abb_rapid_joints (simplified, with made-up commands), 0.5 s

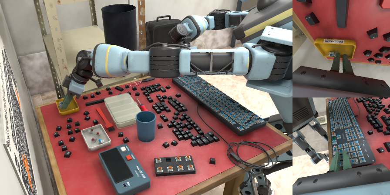R joints 115 18 -86 92 124 -75 101, 402 51 788, -58 45 -68, 57 82 5, 10. L joints 131 36 -115 43 80 -56 57, 767 503 781, 43 37 -83, -65 76 0, 10. Torso joints 259. Base. Camera 70 1089 1346, 41 -73 -54, -88 -48 -2
T_ROB_R: MoveAbsJ [114.6,18.3,-86.2,92.3,124.1,-75.1,101.3], v10, fine, tool0;
T_ROB_R: g_MoveTo 10.4;
T_ROB_L: MoveAbsJ [130.6,35.7,-114.5,43.3,79.8,-56.0,57.2], v10, fine, tool0;
T_ROB_L: g_MoveTo 10.1;
Set_torso [258.8];
Set_base [0.0,0.0,0.0];

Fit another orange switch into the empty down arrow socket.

T_ROB_R: MoveAbsJ [114.3,18.1,-87.0,92.2,123.0,-74.8,101.4], v20, fine, tool0;
T_ROB_R: g_MoveTo 9.8;
T_ROB_L: MoveAbsJ [132.7,36.8,-113.8,45.0,80.0,-58.6,56.1], v40, fine, tool0;
Set_base [-0.2,-0.1,0.0];
